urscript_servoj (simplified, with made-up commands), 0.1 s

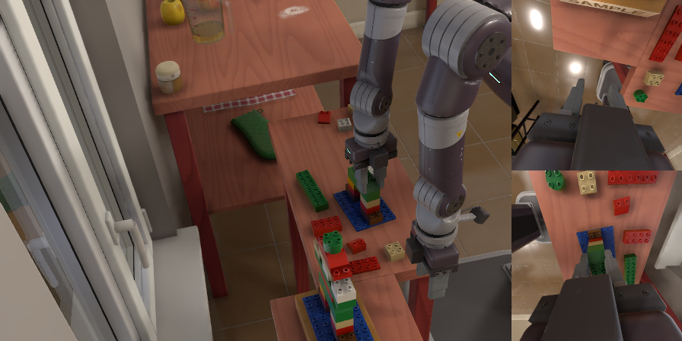R joints -36 51 30 85 0 14 -65, 375 37 863, 0 0 -100, 98 17 0, 30. L joints 21 49 33 101 1 -4 -21, 340 297 842, 0 0 -100, 3 -100 0, 45. Torso joints 826. Base. Camera 656 958 1759, -3 -75 -65, -98 15 -12
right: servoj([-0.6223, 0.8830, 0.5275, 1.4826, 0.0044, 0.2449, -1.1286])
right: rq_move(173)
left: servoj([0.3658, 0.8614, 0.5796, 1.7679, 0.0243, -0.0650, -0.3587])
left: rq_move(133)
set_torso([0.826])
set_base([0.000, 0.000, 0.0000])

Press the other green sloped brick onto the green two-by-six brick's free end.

right: servoj([-0.6216, 0.9112, 0.5276, 1.4613, 0.0090, 0.2412, -1.1345])
right: rq_move(252)
left: servoj([0.3657, 0.8638, 0.5772, 1.7643, 0.0252, -0.0600, -0.3595])
